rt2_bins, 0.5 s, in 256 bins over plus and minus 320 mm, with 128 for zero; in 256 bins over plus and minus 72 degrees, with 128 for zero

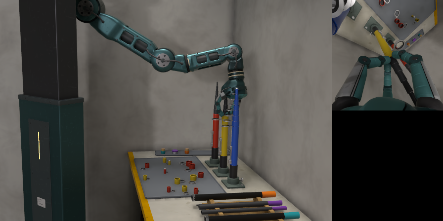R 390 -436 251, 22 36 -91, 43 80 42, 11, tips 0 -1 145, 18 10 153, -17 10 152. Base. Camera -1061 -1233 548, 78 60 -17, 61 -80 1

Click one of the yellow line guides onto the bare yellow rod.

0 129 129 149 115 135 128 240 128 131 126 131 129 129 126 129 129 128 128 128
